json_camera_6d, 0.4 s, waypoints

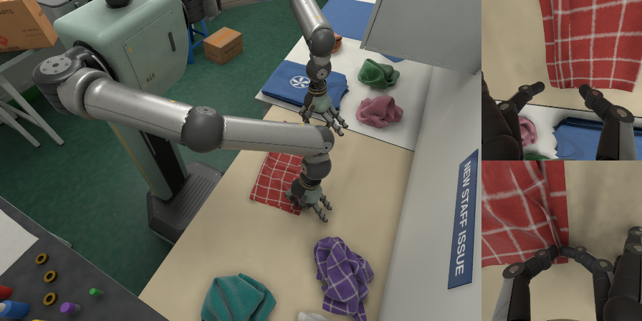R 200 149 865, 1 58 81, 93 30 -22, 0, tips 0 -12 141, 23 94 137, 0 5 141, -23 90 140. L 285 -136 972, 18 65 74, -81 -33 49, 50, tips 0 35 145, 23 -103 129, 0 -33 146, -23 -102 130. Base. Camera 1592, -4 -59 -81
{"right": {"position": [0.200, 0.149, 0.865], "rotation": [0.373, -0.757, 0.537, 0.928, 0.300, -0.222], "gripper": 0.000, "thumb": [0.000, -0.012, 0.141], "index": [0.023, 0.094, 0.137], "middle": [0.000, 0.005, 0.141], "ring": [-0.023, 0.090, 0.140]}, "left": {"position": [0.285, -0.136, 0.972], "rotation": [-0.561, 0.689, -0.459, -0.807, -0.331, 0.489], "gripper": 0.050, "thumb": [0.000, 0.035, 0.145], "index": [0.023, -0.103, 0.129], "middle": [0.000, -0.033, 0.146], "ring": [-0.023, -0.102, 0.130]}, "base": [0.000, 0.000, 0.000]}

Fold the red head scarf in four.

{"right": {"position": [0.196, 0.148, 0.867], "rotation": [0.373, -0.757, 0.537, 0.928, 0.300, -0.222], "gripper": 0.000, "thumb": [0.000, -0.009, 0.142], "index": [0.023, 0.088, 0.140], "middle": [0.000, 0.005, 0.142], "ring": [-0.023, 0.089, 0.139]}, "left": {"position": [0.285, -0.136, 0.972], "rotation": [-0.561, 0.689, -0.459, -0.807, -0.331, 0.489], "gripper": 0.050, "thumb": [0.000, 0.035, 0.145], "index": [0.023, -0.102, 0.129], "middle": [0.000, -0.033, 0.146], "ring": [-0.023, -0.103, 0.129]}, "base": [0.000, 0.000, 0.000]}
